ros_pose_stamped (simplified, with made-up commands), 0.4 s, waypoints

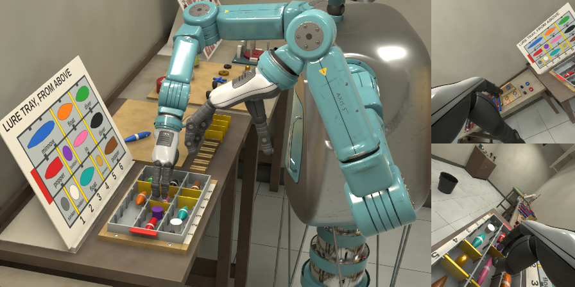R 437 62 56, 4 10 -99, 18 98 11, 15, tips 15 32 124, 21 62 126, 4 62 125. L 309 475 388, 0 0 -100, -100 0 0, 96, tips 15 12 123, 21 -106 124, 4 -106 125. Base. Camera 352 1483 900, -2 -89 -45, -100 -1 5
right_pose: {position: {x: 0.4371, y: 0.0618, z: 0.0562}, orientation: {x: 0.094, y: 0.994, z: 0.053, w: 0.015}}
right_gripper: {position: 0.0149}
right_thumb: {thumb_x: 0.0149, thumb_y: 0.0319, thumb_z: 0.1239}
right_index: {index_x: 0.0212, index_y: 0.0618, index_z: 0.1256}
right_middle: {middle_x: 0.0043, middle_y: 0.0619, middle_z: 0.1250}
left_pose: {position: {x: 0.3090, y: 0.4755, z: 0.3885}, orientation: {x: 0.706, y: -0.708, z: 0.001, w: 0.000}}
left_gripper: {position: 0.0960}
left_thumb: {thumb_x: 0.0151, thumb_y: 0.0120, thumb_z: 0.1231}
left_index: {index_x: 0.0212, index_y: -0.1057, index_z: 0.1242}
left_middle: {middle_x: 0.0041, middle_y: -0.1062, middle_z: 0.1253}
base: {forward: 0.0000, left: 0.0000, turn_left: 0.000}

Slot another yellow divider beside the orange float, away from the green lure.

right_pose: {position: {x: 0.3942, y: -0.0772, z: 0.0674}, orientation: {x: 0.098, y: 0.994, z: 0.049, w: 0.015}}
right_gripper: {position: 0.0155}
right_thumb: {thumb_x: 0.0151, thumb_y: 0.0316, thumb_z: 0.1239}
right_index: {index_x: 0.0212, index_y: 0.0622, index_z: 0.1257}
right_middle: {middle_x: 0.0043, middle_y: 0.0623, middle_z: 0.1250}
left_pose: {position: {x: 0.3087, y: 0.4753, z: 0.3888}, orientation: {x: 0.706, y: -0.708, z: 0.001, w: 0.000}}
base: {forward: 0.0001, left: -0.0002, turn_left: 0.000}
